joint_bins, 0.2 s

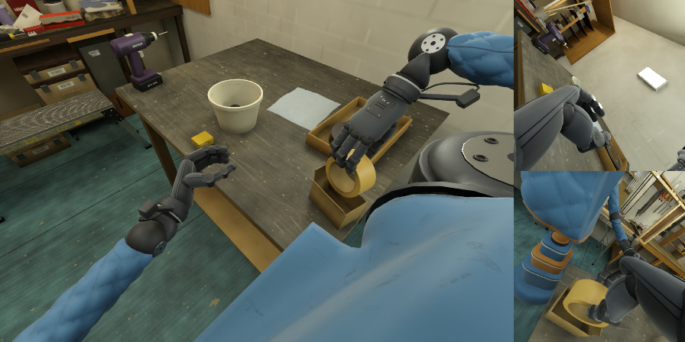R joints 81 124 -84 126 130 -75 -82, 193 -450 198, 0 0 -100, 22 98 0, 42, tips 17 19 123, 26 77 125, 6 77 124, -15 76 121. L joints 48 4 -79 82 40 9 94, 403 -251 181, -36 -93 10, -93 36 -7, 30, tips 17 -23 123, 26 -70 125, 6 -70 125, -15 -71 121. Torso joints 421. Camera 96 -56 552, 48 -45 -75, -69 -73 0

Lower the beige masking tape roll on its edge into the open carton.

126 125 121 128 123 134 123 72 128 128 128 128 128 128 128 128 128 128 128 128 128 128 128 128 128 128 128 80 128 128 128 128 128 128 128 128 128 128 128 128 128
